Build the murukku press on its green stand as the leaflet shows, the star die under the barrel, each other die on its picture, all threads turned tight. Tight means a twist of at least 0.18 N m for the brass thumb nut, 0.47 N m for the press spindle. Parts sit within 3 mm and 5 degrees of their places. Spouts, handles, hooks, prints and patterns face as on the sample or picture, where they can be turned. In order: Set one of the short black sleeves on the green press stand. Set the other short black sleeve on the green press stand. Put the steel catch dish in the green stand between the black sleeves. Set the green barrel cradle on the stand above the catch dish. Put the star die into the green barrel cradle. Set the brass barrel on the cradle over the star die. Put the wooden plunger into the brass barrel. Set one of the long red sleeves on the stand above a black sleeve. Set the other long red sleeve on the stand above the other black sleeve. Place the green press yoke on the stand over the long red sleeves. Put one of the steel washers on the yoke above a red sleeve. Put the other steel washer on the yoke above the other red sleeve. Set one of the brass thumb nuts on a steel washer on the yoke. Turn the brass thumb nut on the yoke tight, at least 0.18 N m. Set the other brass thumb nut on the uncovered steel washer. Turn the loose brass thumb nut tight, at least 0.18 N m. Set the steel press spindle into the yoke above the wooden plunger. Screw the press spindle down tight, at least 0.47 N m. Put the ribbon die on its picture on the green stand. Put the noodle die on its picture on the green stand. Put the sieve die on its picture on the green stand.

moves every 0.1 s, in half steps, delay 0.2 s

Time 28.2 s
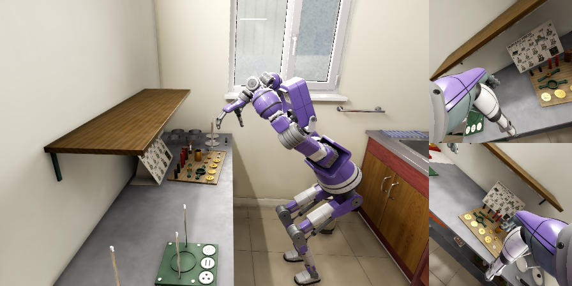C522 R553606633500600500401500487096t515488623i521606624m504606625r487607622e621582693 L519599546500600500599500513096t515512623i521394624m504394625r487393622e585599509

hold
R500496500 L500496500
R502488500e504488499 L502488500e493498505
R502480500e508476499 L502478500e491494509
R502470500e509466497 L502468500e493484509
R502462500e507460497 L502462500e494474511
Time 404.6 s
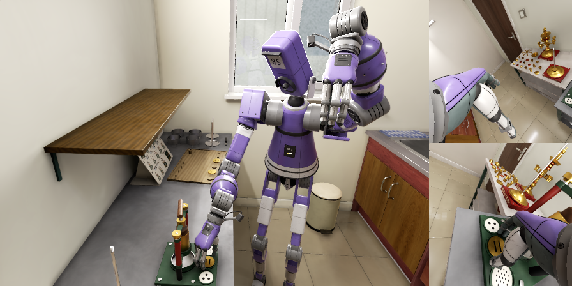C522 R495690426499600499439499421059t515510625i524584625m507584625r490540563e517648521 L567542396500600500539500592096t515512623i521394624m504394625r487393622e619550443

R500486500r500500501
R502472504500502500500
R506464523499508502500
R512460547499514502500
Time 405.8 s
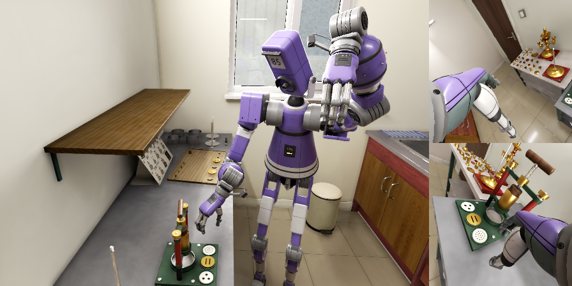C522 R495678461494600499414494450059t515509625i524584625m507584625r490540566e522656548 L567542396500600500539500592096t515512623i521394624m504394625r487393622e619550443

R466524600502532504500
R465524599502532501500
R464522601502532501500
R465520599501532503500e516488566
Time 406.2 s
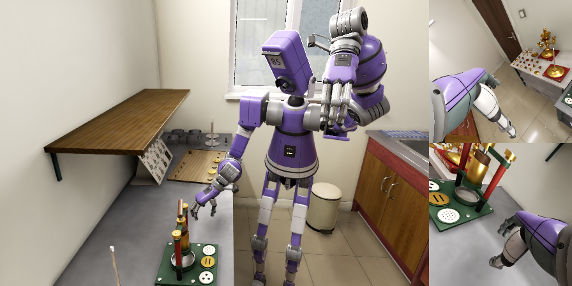C522 R487682484492600501404493473059t515509625i524584625m507584625r490540566e526656565 L567542396500600500539500592096t515512623i521394624m504394625r487393622e619550443

R467516599501532503500e515486563
R469514604503532502500e520484559
R473510605503532499500e525482556
R475506606503534499500
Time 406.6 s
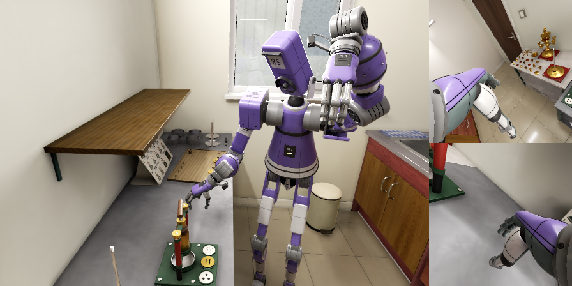C522 R480686506491600503400492497059t515509625i524584625m507584625r490540566e530653579 L567542396500600500539500592096t515512623i521394624m504394625r487393622e619550443

R479502604502532501500
R480502605502532501500
R483500604502532501500e531478543
R485496608500534500500e530476542
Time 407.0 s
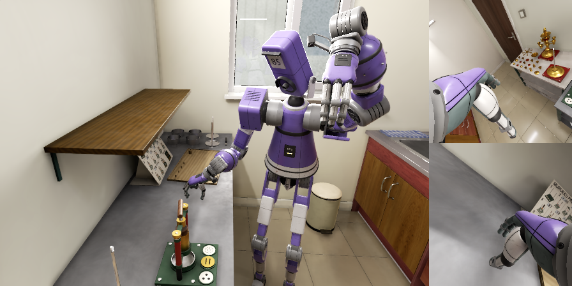C522 R474687530493600506403492521059t515509625i524584625m507584625r490540566e538649590 L567542396500600500539500592096t515512623i521394624m504394625r487393622e619550443

R487496609501534498500e532476538
R485494608501532498500e531478533
R491494607501530498500e528474533
R499494610499530497500e518458548
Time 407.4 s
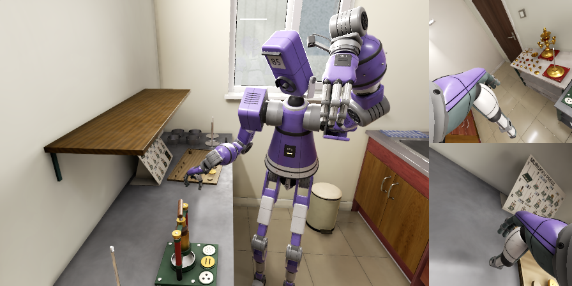C522 R471686556495600507412493547059t515509625i524584625m507584625r490540566e544643599 L567542396500600500539500592096t515512623i521394624m504394625r487393622e619550443

R512492607498530499500e518444560
R526490604498530499500e526438558
R536490601498530499500e531428557
R543492601498530499500e529414558
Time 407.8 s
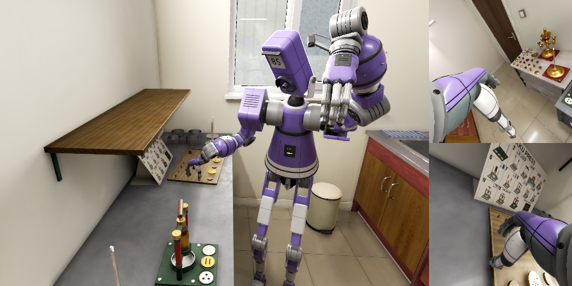C522 R472685577498600507423494564059t515509625i524584625m507584625r490540566e550632610 L567542396500600500539500592096t515512623i521394624m504394625r487393622e618550443

R548494597498530499500e529412551
R552494595497530501500e545430530
R552494595497530501500e563454511
R553494596497532501500e567466501
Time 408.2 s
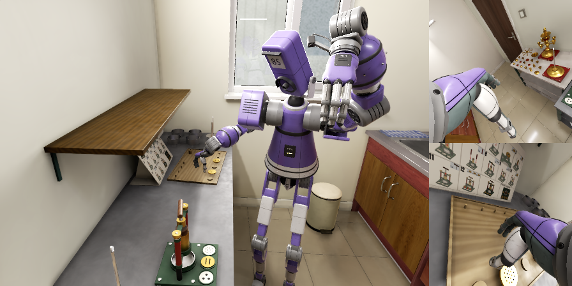C522 R484683601500600504442496582059t515509625i524584625m507584625r490540566e558614621 L567542396500600500539500592096t515512623i521394624m504394625r487393622e619550443

R554494592499530502500e560466497
R556496596499530502500e555462496
R554500592497530501500e535450505
R550502584497528501500e517442511
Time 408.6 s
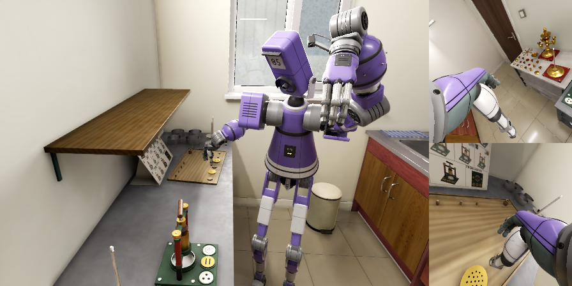C522 R494682620500600503460497592059t515509625i524584625m507584625r490540566e572606620 L567542396500600500539500592096t515512623i521394624m504394625r487393622e618550443

R538506562500520500500e505454511
R525510538500512500500e502478504
R511506519500506500500
hold
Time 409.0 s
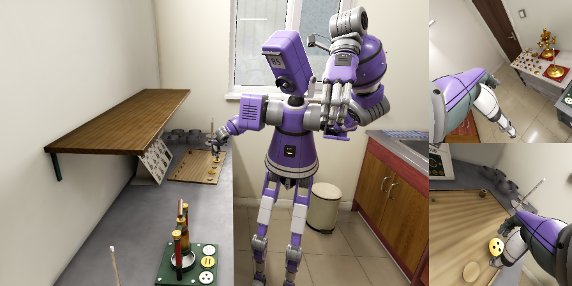C522 R504683636500600501478499598059t515509625i524584625m507584625r490540566e574597622 L567542396500600500539500592096t515512623i521394624m504394625r487393622e619550443

hold
hold
R500512500
R500522500
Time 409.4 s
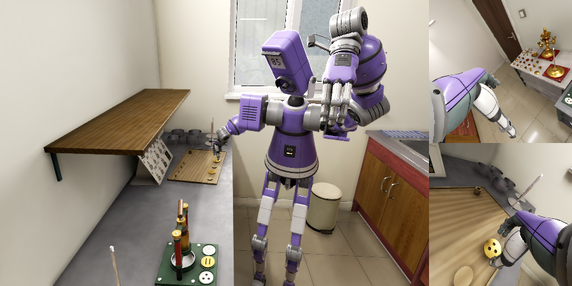C522 R504683637500600501479499598059t515509625i524584625m507584625r490540566e574597622 L567542396500600500539500592096t515512623i521394624m504394625r487393622e619550443

R498528499
R498528499
R500522500
R500514500
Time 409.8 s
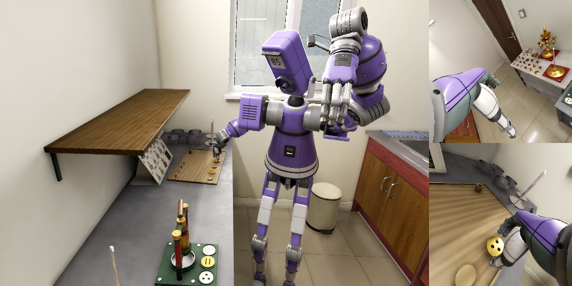C522 R504689637500600501479499598059t515509625i524584625m507584625r490540566e573601621 L567542396500600500539500592096t515512623i521394624m504394625r487393622e619550443

R500508500
hold
hold
Rt500502500i500497500m500497500
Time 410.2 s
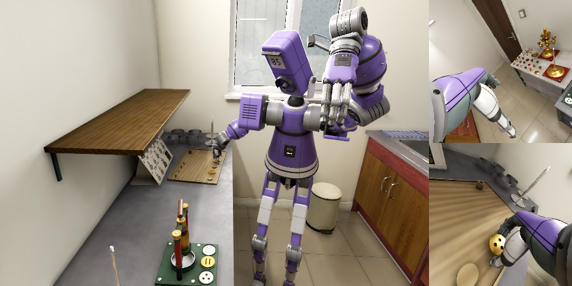C522 R504691637500600501479499598059t515509625i524584625m507584625r490540566e573603621 L567542396500600500539500592096t515512623i521394624m504394625r487393622e619550443

Rt500504500i500495500m500495500
Rt500504500i500495500m500495500
Rt500504500i500495500m500495500
Rt500504500i500495500m500495500
Rt500504500i500495500m500495500
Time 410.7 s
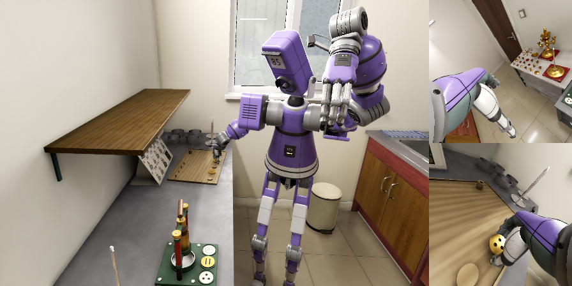C522 R504691637500600501479499598048t515514625i524577625m507577625r490540566e573603621 L567542396500600500539500592096t515512623i521394624m504394625r487393622e619550443

Rt500500499i500499500m500499500
Rt500505499i500499499m500498499
Rt501510499i499497500m500497499r500500497
Rt501513499i499495500m500495499
Rt501511499r500500497
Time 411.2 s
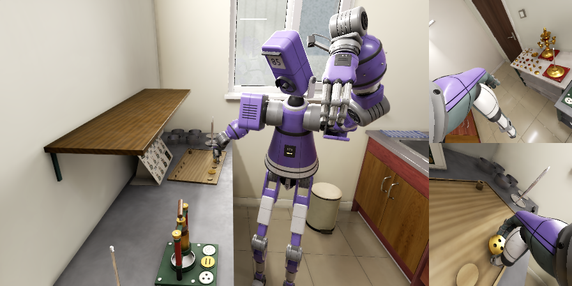C522 R504691637500600501479499598046t515515624i524576625m507575625r490540566e573603621 L567542396500600500539500592096t515512623i521394624m504394625r487393622e619550443

Rt500512499i500493499m500493499r500500497
Rm500493498
Rr500501497
hold
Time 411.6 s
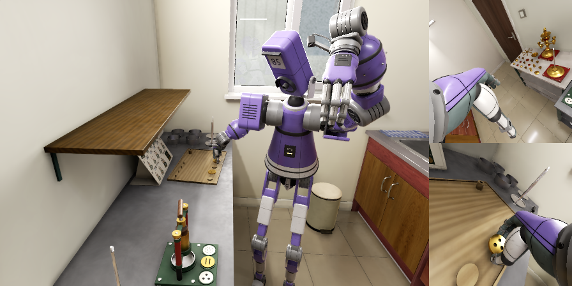C522 R504691637500600501479499598044t515516625i524575626m507575626r490540561e573603621 L567542396500600500539500592096t515512623i521394624m504394625r487393622e619550443

R500498500t501513498i499494499r500501497
R498490496
R494480491
R485478473502496501500r500501498
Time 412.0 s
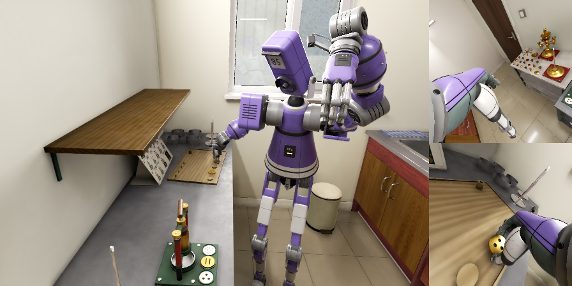C522 R504690637500600501479499598044t515516625i524575626m507575625r490541558e573602621 L567542396500600500539500592096t515512623i521394624m504394625r487393622e619550443

R470480451502494501500e479506505
R457482428503490499500e461518508
R450484413504488501500e452528506
R447488407503486502500e440534503
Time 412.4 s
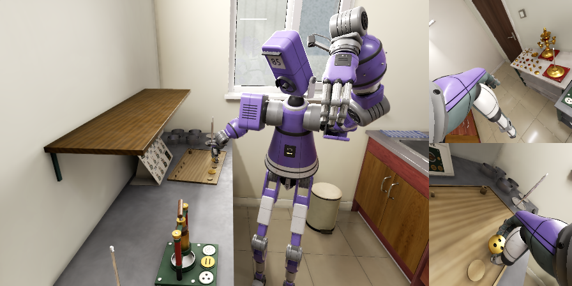C522 R500686629499600502476498597044t515516625i524575626m507575625r490542556e569604622 L567542396500600500539500592096t515512623i521394624m504394625r487393622e619550443

R448490405502486501500
R448490402502486501500
R449492403502484501500e426544489
R452496400502482501500e417542483
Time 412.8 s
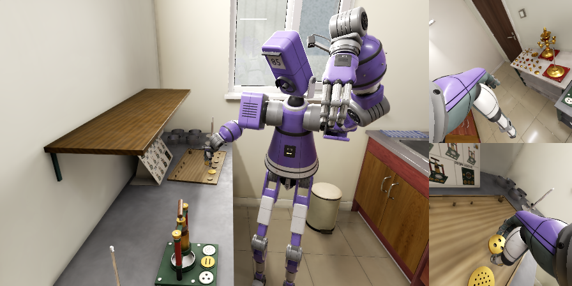C522 R487683606498600505465495593044t515516625i524575626m507575625r490542556e555613622 L567542396500600500539500592096t515512623i521394624m504394625r487393622e618550443

R456498401502482501500e420544475
R462502399500480500500e422542469
R468506397498476499500e427538465
R475510397498474499500e434534463
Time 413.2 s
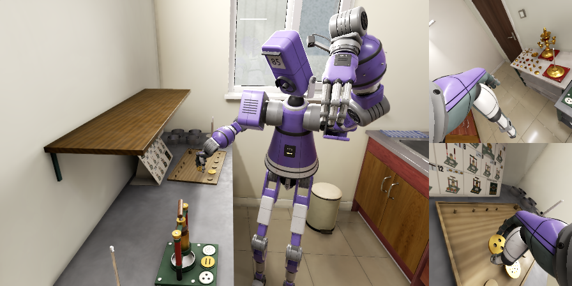C522 R477683583496600506451493587044t515516625i524575626m507575625r490542556e537622617 L567542396500600500539500592096t515512623i521394624m504394625r487393622e619550443

R485514396496470499500e440530460
R495516393496466499500e446526462
R505518392494464498500e453526459
R511514394494464498500e459524458
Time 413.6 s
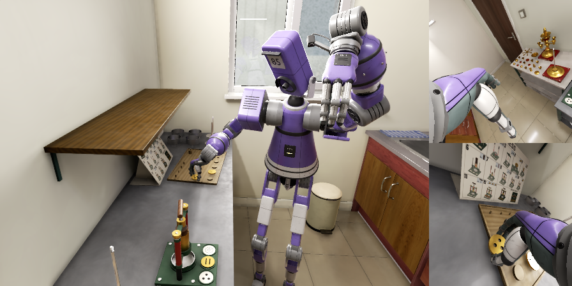C522 R473686560496600503433495574044t515516625i524575626m507575625r490542556e523629608 L567542396500600500539500592096t515512623i521394624m504394625r487393622e618550443

R515510395494464498500t502512498r500501500e459524453
R514504394494466498500e460524449
R513500391494466498500e460524442
R513496391496466499500
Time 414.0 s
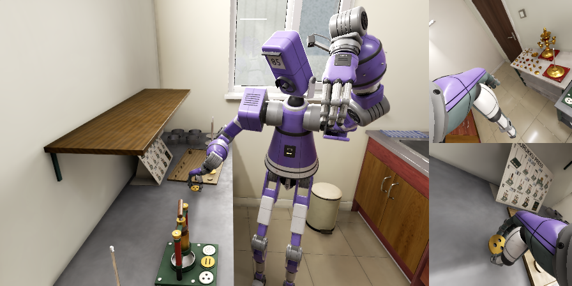C522 R475688539496600499417497556044t515516624i524575626m507575625r490543556e514635597 L567542396500600500539500592096t515512623i521394624m504394625r487393622e618550443

R510492391496468499500
R512492392496470499500
R514496394497472498500
R516496390498474499500e481524417
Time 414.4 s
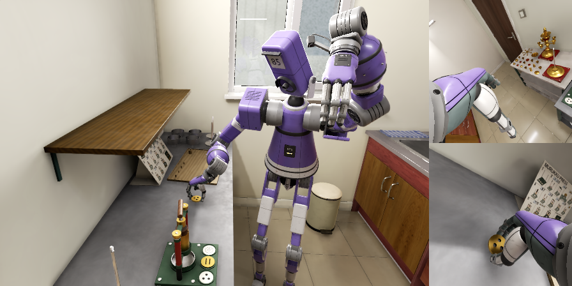C522 R478687515497600496406499534044t516516624i524575626m507575625r490543556e507641582 L567542396500600500539500592096t515512623i521394624m504394625r487393622e619550443

R518498394498476499500e486520416
R522496392498476499500e495520415
R525494394500476500500e501518412
R527490395499478502500e505514410
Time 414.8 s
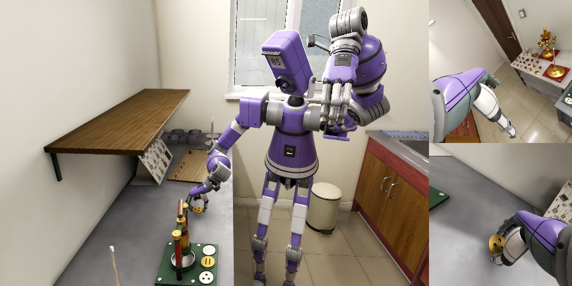C522 R482686488499600495401500513044t516516624i524575626m507575625r490543556e504646563 L567542396500600500539500592096t515512623i521394624m504394625r487393622e619550443

R530486395499480502500e508508409
R531480396500482500500
R532478399500482500500
R531476400502482501500
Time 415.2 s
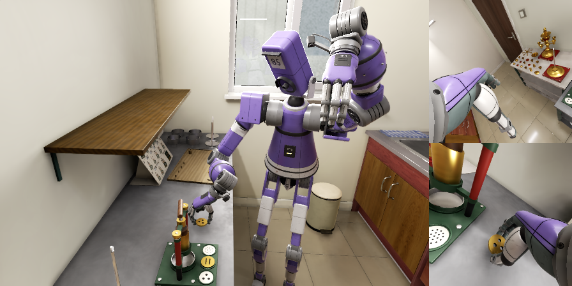C522 R489683465499600495400499497044t516516624i524575626m507575625r490543556e506648542 L567542396500600500539500592096t515512623i521394624m504394625r487393622e619550443

R529476399501484503500
R527480395501484503500
R522484392502482501500t500513499
R511494394502484501500e516462415
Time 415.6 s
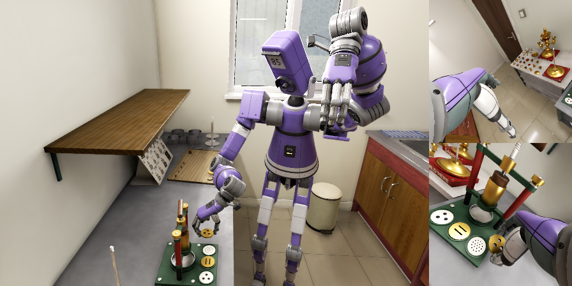C522 R495679442498600497401497484044t516516624i524575626m507575625r490543556e511645521 L567542396500600500539500592096t515512623i521394624m504394625r487393622e619550443

R502506393500484500500
R489522401501484498500
R483534414501486498500
R485536439501492498500
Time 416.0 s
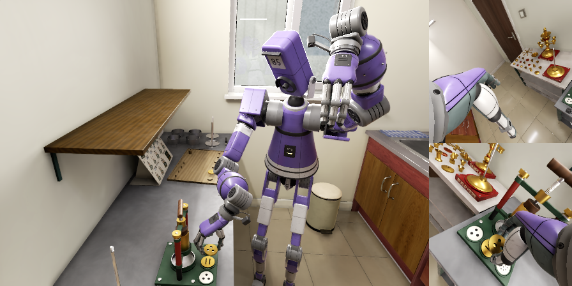C522 R496679422498600499404497474044t515516625i524575626m507575625r490543556e516636503 L567542396500600500539500592096t515512623i521394624m504394625r487393622e619550443

R490530469498496499500
R493518488
R498508499
hold
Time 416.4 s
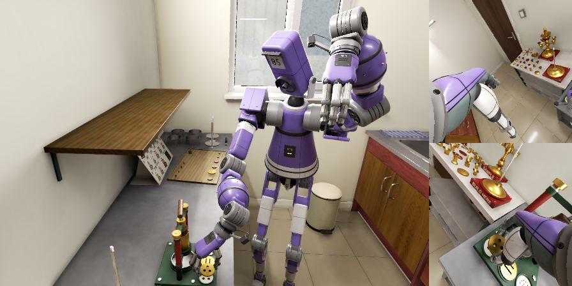C522 R494686410499600500405499468044t515516625i524575626m507575625r490543556e520630494 L567542396500600500539500592096t515512623i521394624m504394625r487393622e619550443

R500502500500500500500
hold
hold
R499506502
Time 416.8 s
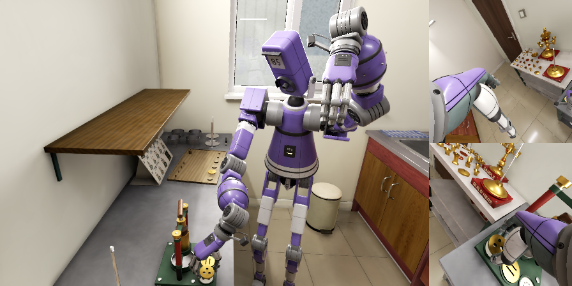C522 R494686410498600499405498468044t515516625i524575626m507575625r490543556e520630494 L567542396500600500539500592096t515512623i521394624m504394625r487393622e619550443

R498514503
R497516501
R498512499501498498500
R500506500
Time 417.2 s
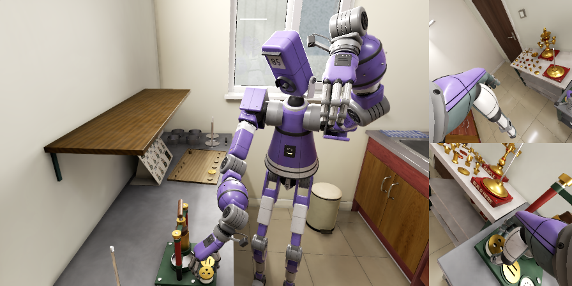C522 R493688411499600499405498468044t515516625i524575626m507575625r490543556e521630494 L567542396500600500539500592096t515512623i521394624m504394625r487393622e619550443

hold
hold
hold
Rt500506499i499497499m500497499
Rt499500500i500499500m500499500
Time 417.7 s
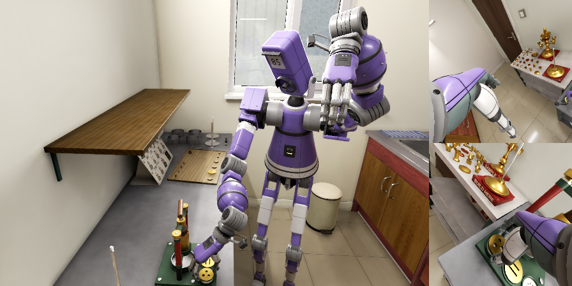C522 R493690410499600500406499467044t515515625i524575625m507575625r490543556e521630494 L567542396500600500539500592096t515512623i521394624m504394625r487393622e619550443

Rt500499500i500501500m500501500
Rt500499500i500502500m500502500
R500500500t500499500i500503500m500503500
Rt500498500i500503500m500503500
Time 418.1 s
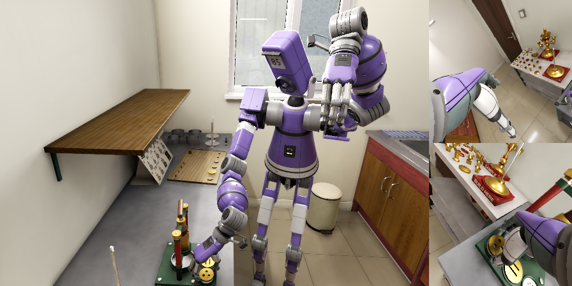C522 R493690411499600500406499467048t515513625i524576625m507576625r490543556e521630494 L567542396500600500539500592096t515512623i521394624m504394625r487393622e619550443

Rt500495500i500507500m500507500r500498504
Rt500496500r500499505
Rt500498500r500499505
Rr500499505
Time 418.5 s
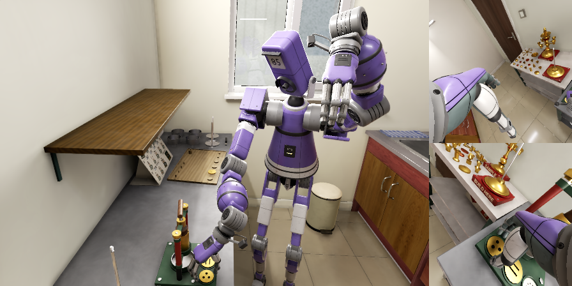C522 R493690410499600500406499467058t515510625i524583625m507583625r490542559e521630494 L567542396500600500539500592096t515512623i521394624m504394625r487393622e619550443

Rr500499505
Rr500499504
hold
hold
